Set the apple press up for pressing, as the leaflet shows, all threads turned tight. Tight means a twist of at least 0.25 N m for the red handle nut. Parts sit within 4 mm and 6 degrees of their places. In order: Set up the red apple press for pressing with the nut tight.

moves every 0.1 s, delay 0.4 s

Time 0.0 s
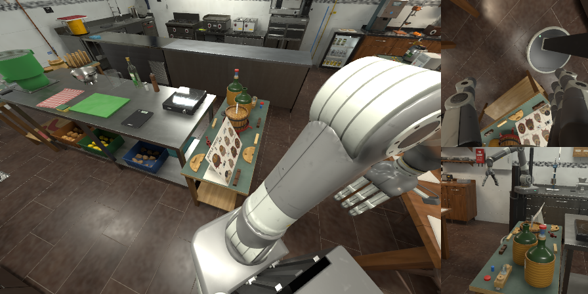C549 R640638311500600500410500456152t500408676i530590678m500590678r470590678e552530291

hold
R500502500
R500507500e500508500
R500515500e499516500
R500521500e500521500
R500525500e501521501
R500525500e501521501
R500521500e500520500
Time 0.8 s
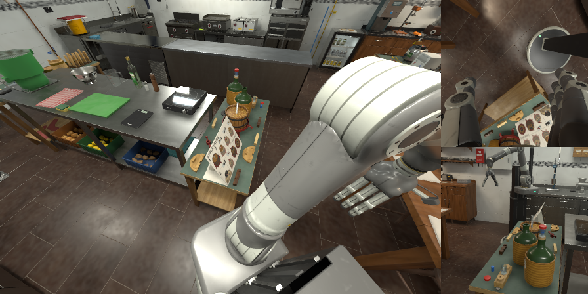C549 R640638311500600500410500456152t500408676i530590678m500590678r470590678e552530291

R500519500e499520499
R500520500e500520500
R500520500e500520500
R500520500e500520500
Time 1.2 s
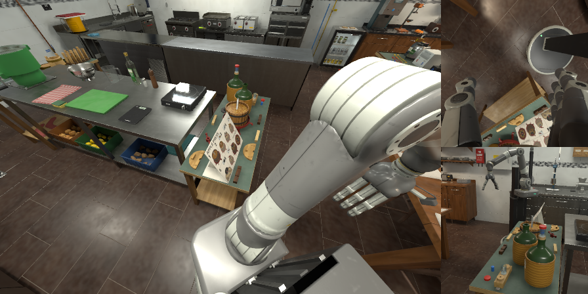C549 R640639311500600500410500456152t500408676i530590678m500590678r470590678e552530291

R500520500e499520500
R500519500e499520500
R500516500e498520499
R500509500e498515498
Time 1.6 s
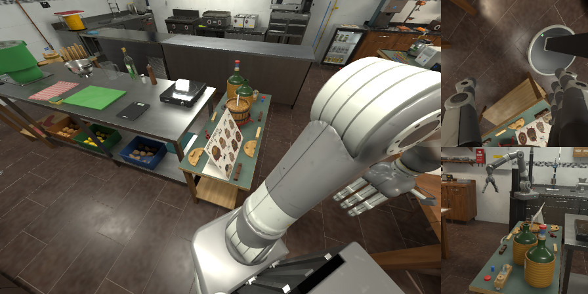C549 R640639311500600500410500456152t500408676i530590678m500590678r470590678e552530291

hold
hold
hold
hold
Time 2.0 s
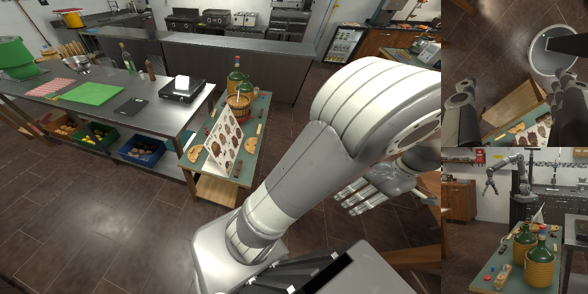C549 R640638311500600500410500456152t500408676i530590678m500590678r470590678e552530291

hold
Ri500502499r500502499
Ri500510495r500510495
Ri500520490r500520490
Ri500523487r500523487
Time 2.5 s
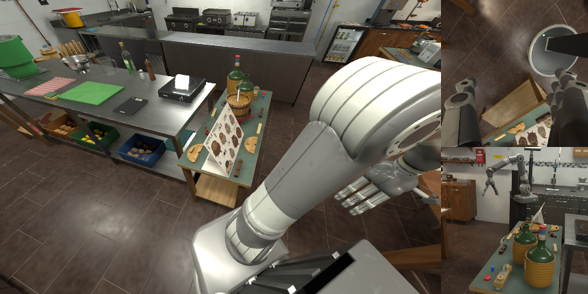C549 R640638311500600500410500456152t500408676i530590678m500590678r470590678e552530291

Ri500524484r500524484
hold
Ri500509493r500509493
hold
hold
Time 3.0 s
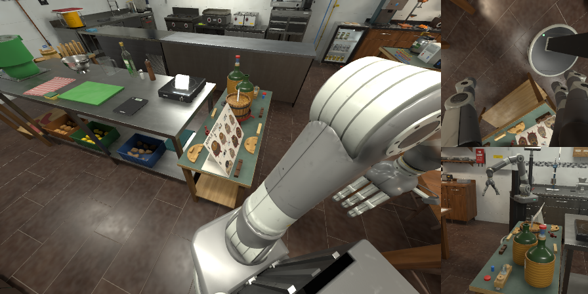C549 R640638311500600500410500456152t500407676i530612667m500590678r470612667e552530291

R494499501t500508500m500493500
R487498503t500512500m500488500
R477497507500498500500t500511500m500489500
R467496510500495500500t500509499m500490499
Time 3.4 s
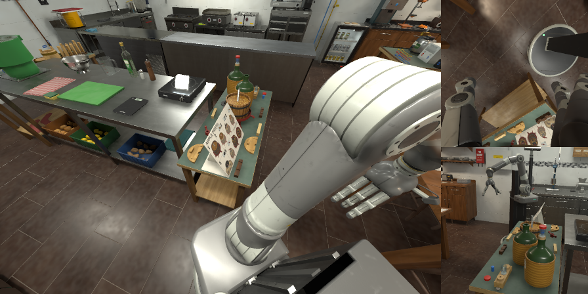C549 R640638311500600500410500456152t500407676i530623658m500590678r470623658e552530291

R456494515500490500500t500507499m500490499
R447493519500484500500t500507500m500489500
R445493522500478500500t500506500m500488500
R447493525500474501500t500507500m500488500
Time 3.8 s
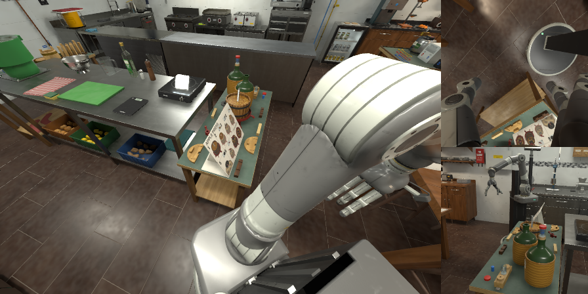C549 R631637314500600500412500453132t500420676i530623659m500576678r470623659e544528286

R451494528499471501500t500508500m500488500
R454496530499468501500t500508499m500488500
R457497532500466501500t500509499m500488500
R460498533500465501500t500509500m500489500
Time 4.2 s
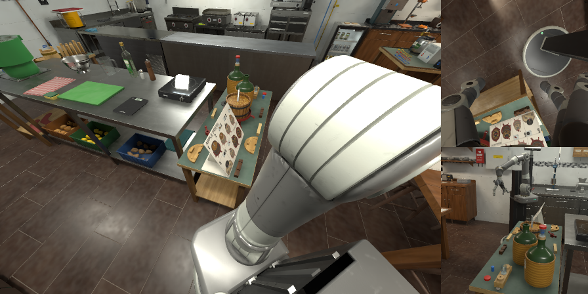C549 R608633324501600500430501428110t500428676i530623659m500561678r470623659e530526274

R463499533500465501500t500509500m500495500
R465501533500465502500t500510500m500497500
R465501531500465502500t500510500
R464501528501464501500t500510500
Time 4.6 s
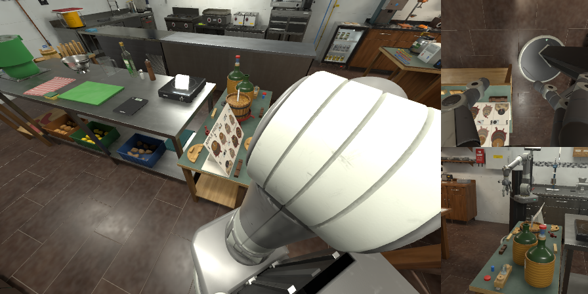C549 R588632337501600500474500403086t500438676i530623659m500547678r470623659e526526269

R462502524501464500500t500502500m500494499
R460503521501464501500t500509499i500499501m500481497r500499501
R458503518500463501500t500501500i500502498m500499500r500502498
R458502514500464501500t500504500m500506501
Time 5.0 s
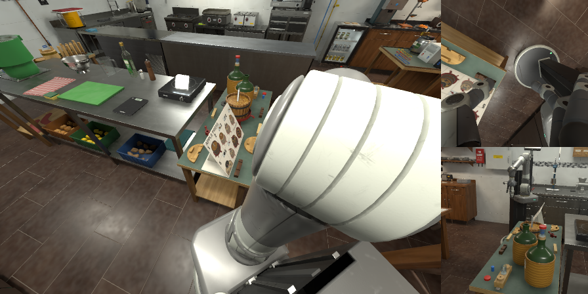C549 R572632351500600499529499404073t500449676i530623659m500544678r470623659e527526271

R456502510501464501500t500501500
R455502508501464501500
R454502505500464500500t500501500i500503497r500503497
R452502503500465500500
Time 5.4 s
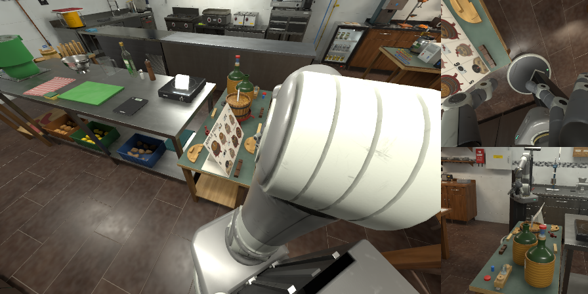C549 R554634359500600499576499435063t500453676i530623659m500539678r470623659e527526272

R451502501500466501500
R450502499500466501500
R447502498500467501500
R445502497500469501500
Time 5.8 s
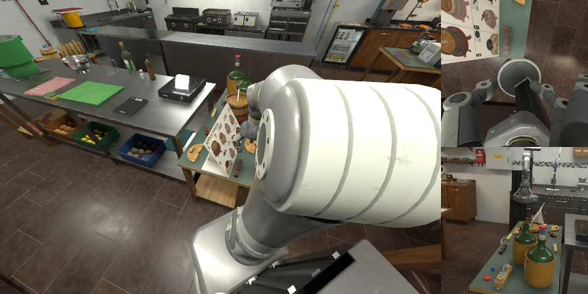C549 R533635361501600500599499485066t500454676i530623659m500543678r470623659e527526271

R443502495500472501500
R442502493500475501500
R444503492500480501500
R448503492500485501500
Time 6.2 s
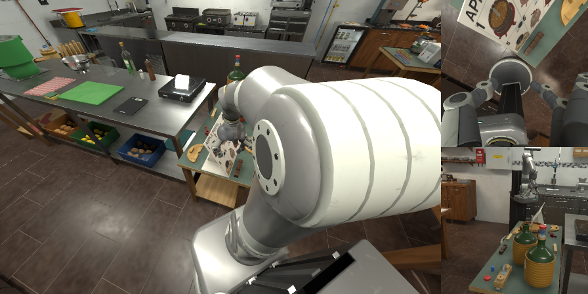C549 R513635361501600500595499530066t500454676i530622659m500543678r470622659e527526271

R456503493500491501500
R466503494500496501500
R478503496
R488503498
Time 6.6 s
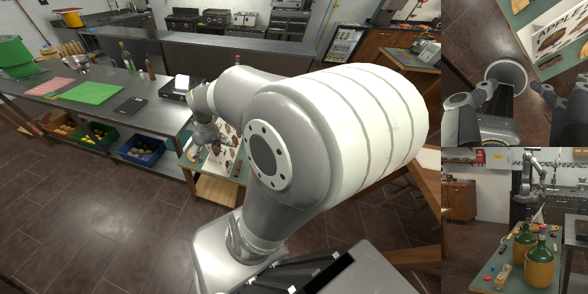C549 R488636357501600500579499561066t500454676i530622659m500543678r470622659e526526275

R495502500500500501500
R499501500
hold
hold
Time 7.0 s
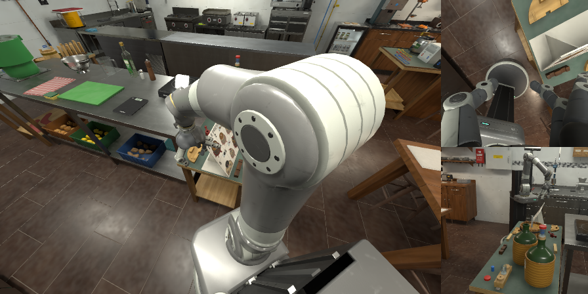C549 R475638355501600500575499566066t500454676i530622659m500543678r470622659e524526280

hold
B500500497
B500500493
B500500487
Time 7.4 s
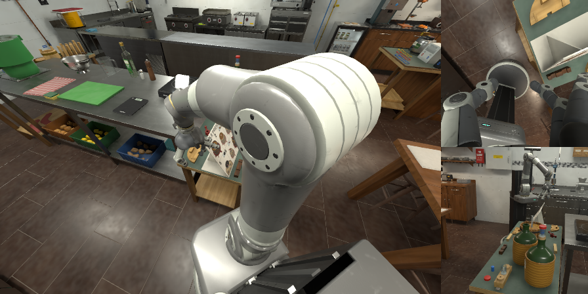C549 R474638355500600500575500567066t500454676i530622659m500543678r470622659e523526281

B500500482
B500500477
B500500472
R501500501 B500500467
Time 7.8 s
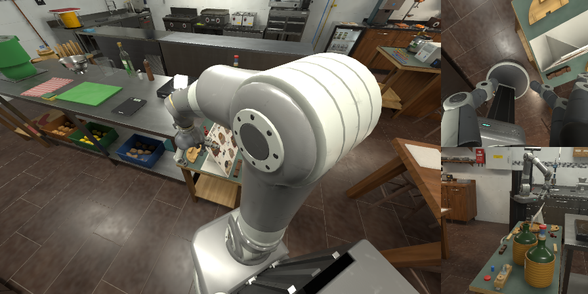C549 R474638355500600500575500567066t500454676i530622659m500543678r470622659e523526281

B500500463
B500500459
B500500454
B500500450
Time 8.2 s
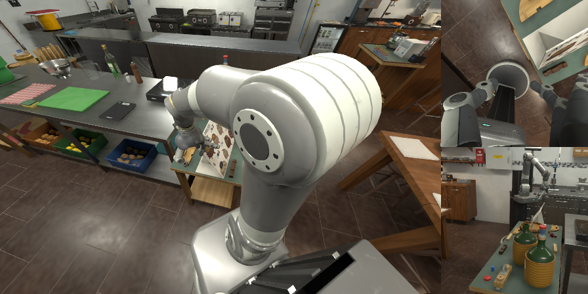C549 R474638355500600500575500567066t500454676i530622659m500543678r470622659e523526281

B500500445
B500500441
B500500438
B500500435
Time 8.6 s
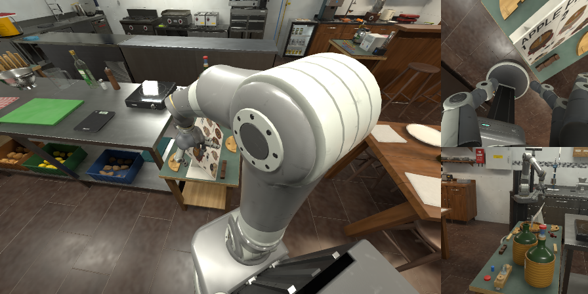C549 R474638355500600500575500567066t500454676i530622659m500543678r470622659e523526281

B500500432
B500500429
B500500426
B500500423
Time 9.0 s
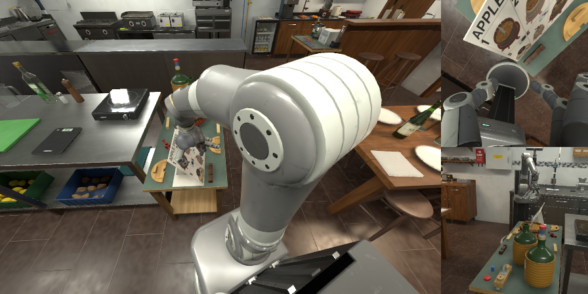C549 R474638355500600500575500567066t500454676i530622659m500543678r470622659e523526281

R501500500 B500500421
B500500420
R500500500500501500500 B500500418
B500500416
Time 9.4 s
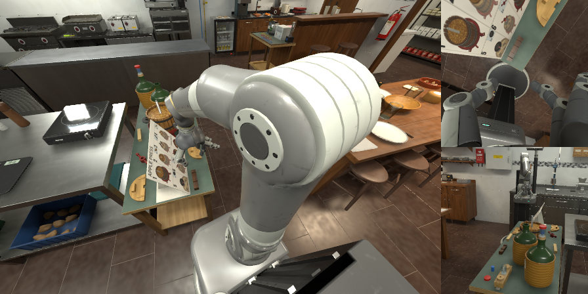C549 R474638355500600500575500567066t500454676i530622659m500543678r470622659e523526281

B500500415
B500500415
B500500415
B500500415
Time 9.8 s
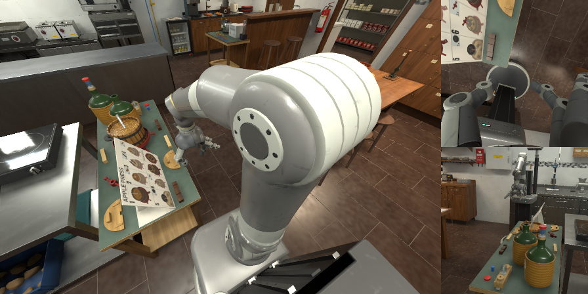C549 R474638355500600500575500566066t500454676i530622659m500543678r470622659e523526281

B500500415
B500500415
B500500416
B500500418
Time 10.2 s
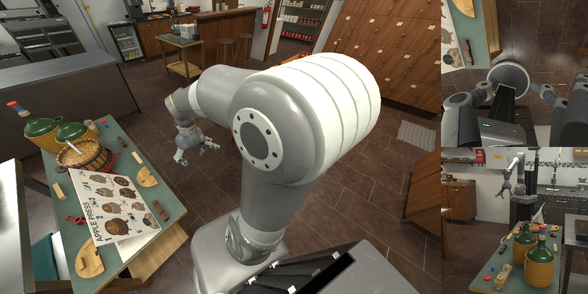C549 R474638355500600500575500566066t500454676i530622659m500543678r470622659e523526281

B500500419
B500500421
B500500423
B500500426
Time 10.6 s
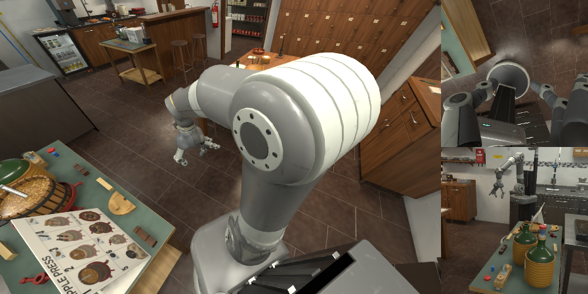C549 R474638355500600500575500566066t500454676i530622659m500543678r470622659e523526281

B500500428
B500500431
B500500434
B500500438
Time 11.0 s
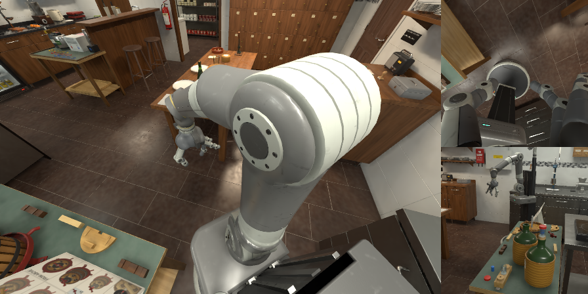C549 R474638355500600500575500566066t500454676i530622659m500543678r470622659e523526281

B500500441
B500500445
B500500450
B500500454
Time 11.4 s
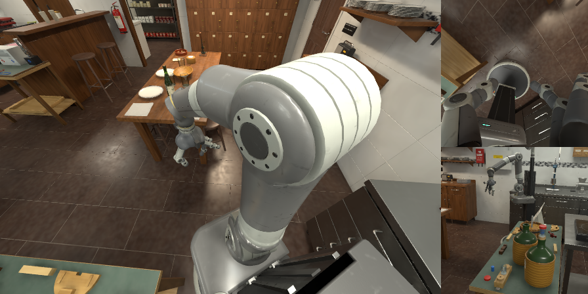C549 R474638355500600500575500566066t500454676i530622659m500543678r470622659e523526281

B500500458
B500500463
B500500468
B500500472
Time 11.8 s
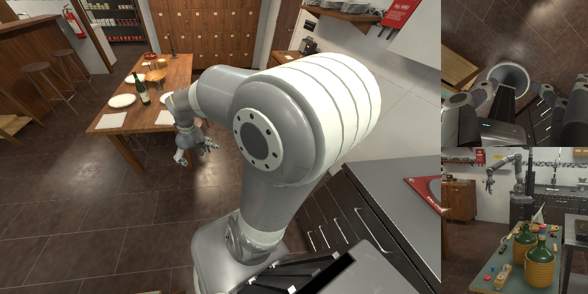C549 R474638355500600500575500566066t500454676i530622659m500543678r470622659e523526281

R499499499500499500500 B500500477
B500500482
B500500487
B500500492
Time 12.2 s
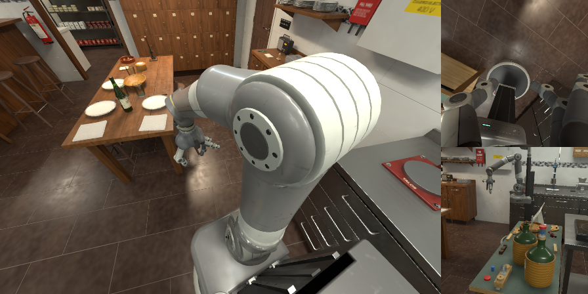C549 R474638355500600500575500566066t500454676i530622659m500543678r470622659e523526281

hold
B504500505
B510500513
R499501501 B516500521
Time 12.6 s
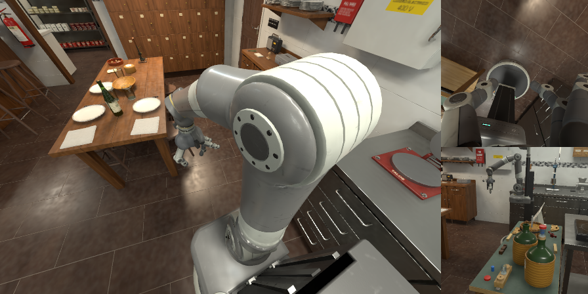C549 R474638355500600500575500567066t500454676i530622659m500543678r470622659e523526281

B522501529
B528501537
R499500500 B534501542
B540502549
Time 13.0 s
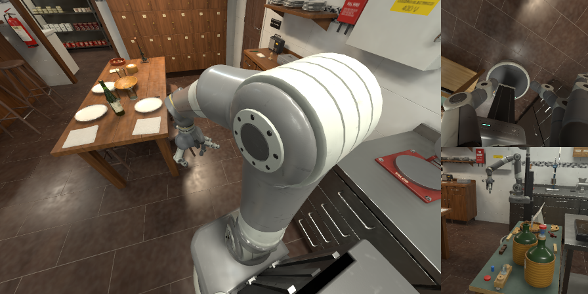C549 R474638355500600500575500567066t500454676i530622659m500543678r470622659e523526281

B545502557
B549503561
B552503566
R499500500 B556504570
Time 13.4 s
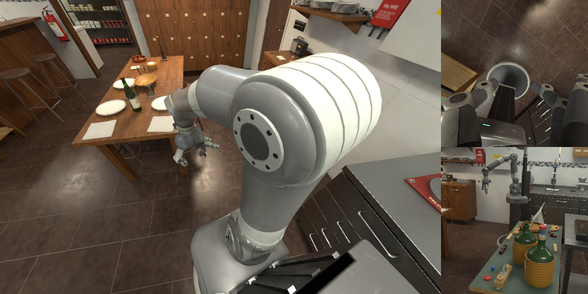C549 R474638355500600500575500567066t500454676i530622659m500543678r470622659e524526279

B559504573
B562504576
B563505579
B565505582
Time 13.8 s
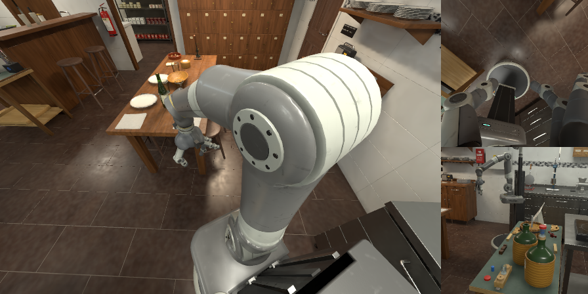C549 R474638355500600500575500567066t500454676i530622659m500543678r470622659e525526278

B565505580
B564505579
B564505580
B562505577
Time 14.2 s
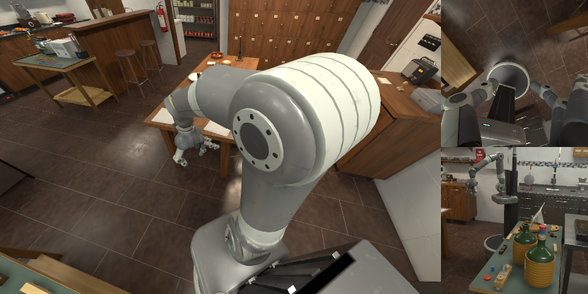C549 R474638355500600500575500567066t500454676i530622659m500543678r470622659e523526281

B560505575
B558505571
B555504567
B551504562
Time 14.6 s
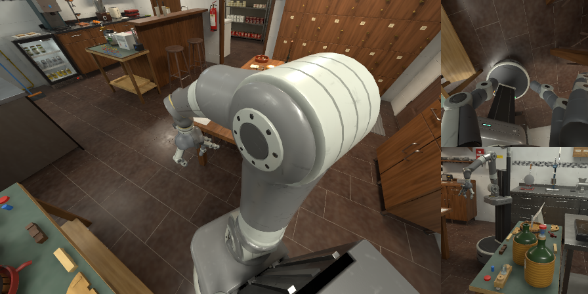C549 R474638355500600500575500567066t500454676i530622659m500543678r470622659e525526278

B546503557
B542503550
B537502545
B531502538
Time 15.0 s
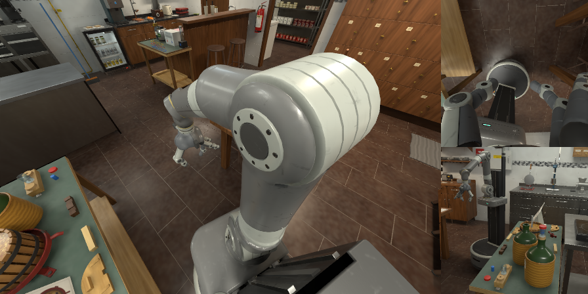C549 R474638354500600500575500567066t500454676i530622659m500543678r470622659e525526278

B525502531
B519501522
R501500500 B513501514
R502500500 B507501507
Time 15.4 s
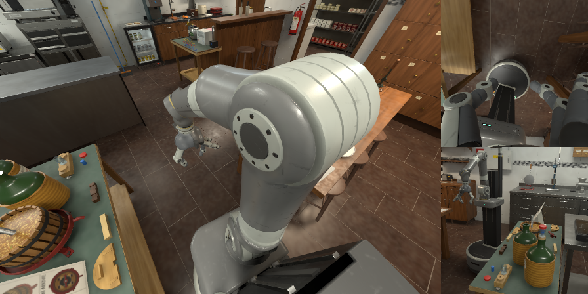C549 R474638354500600500575500567066t500454676i530622659m500543678r470622659e523526281

B503501506
B504501512
B508501524
B513502534
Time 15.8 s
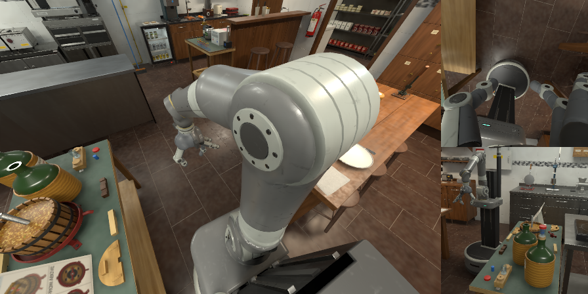C549 R474638355500600500575500567066t500454676i530622659m500543678r470622659e523526281

R499500500 B517502541
R499500500 B520502547
B523502554
B526502561
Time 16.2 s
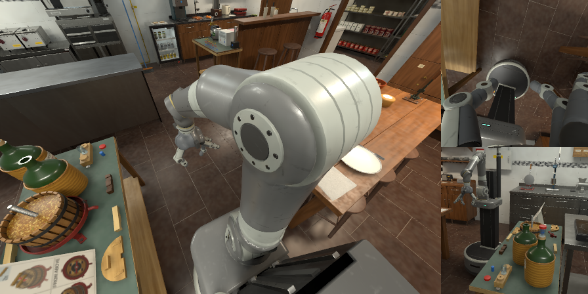C549 R474638355500600500575500567066t500454676i530622659m500543678r470622659e523526281

R499500500 B528502565
B529502568
B529503570
B530502570
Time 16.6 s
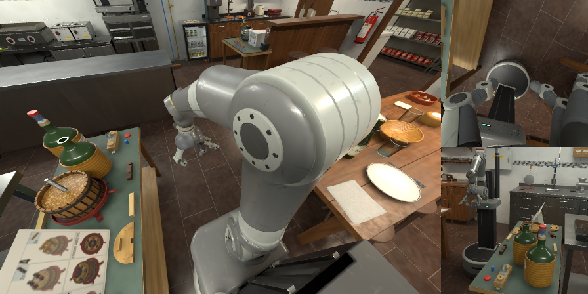C549 R474638355500600500575500567066t500454676i530622659m500543678r470622659e523526281

B529502568
B527502566
B526502563
B524502555
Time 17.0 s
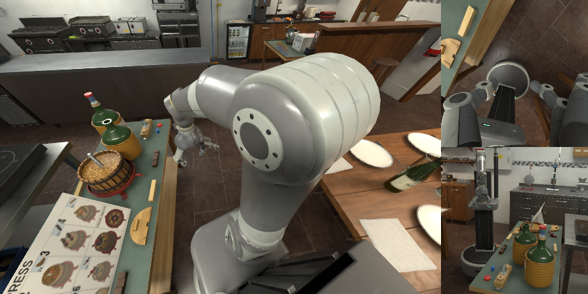C549 R474638355500600500575500567066t500454676i530622659m500543678r470622659e523526281

B520501547
B516501538
B512501531
B509501522
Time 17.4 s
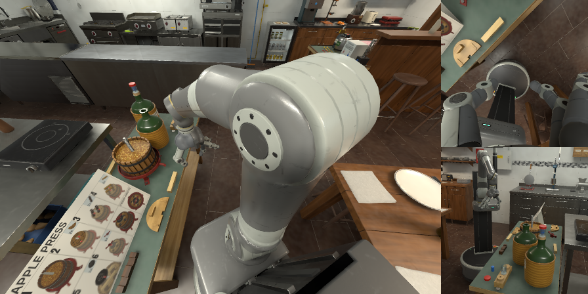C549 R474638354500600500575500567066t500454676i530622659m500543678r470622659e523526281

R501500500 B505501512
R502500500
hold
hold
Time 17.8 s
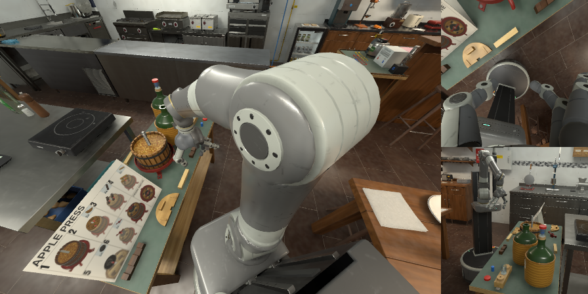C549 R474638355500600500575500567066t500454676i530622659m500543678r470622659e523526281

hold
hold
hold
hold
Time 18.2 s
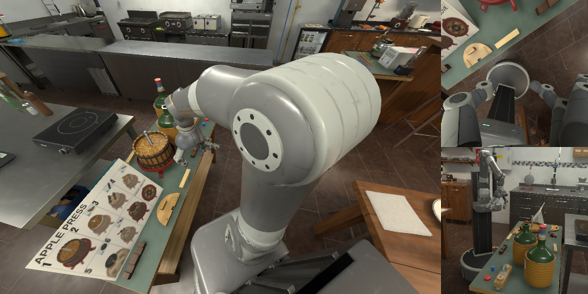C549 R474638355500600500575500567066t500454676i530622659m500543678r470622659e523526281

hold
R497504498
R492509495
R484517490500498500500
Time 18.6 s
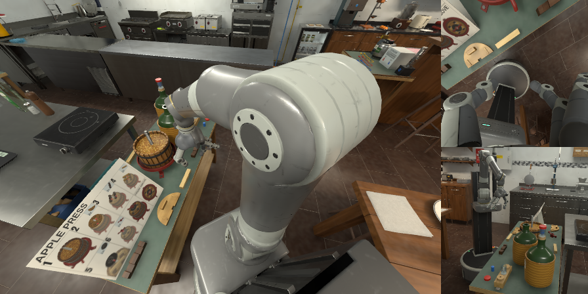C549 R474638355500600500575500567066t500454676i530622659m500543678r470622659e523526281

R477524485500495500500
R470533480500490500500
R464540477500486500500
R462543474500483501500
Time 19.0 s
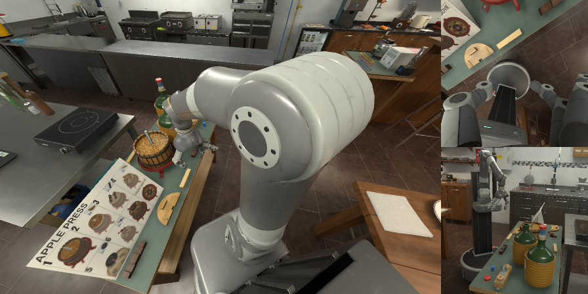C549 R470642352500600500574500568066t500454676i530622659m500543678r470622659e522526283

R461544474500480501500
R461544474501479501500
R461544475501480501500
R463542476500482501500
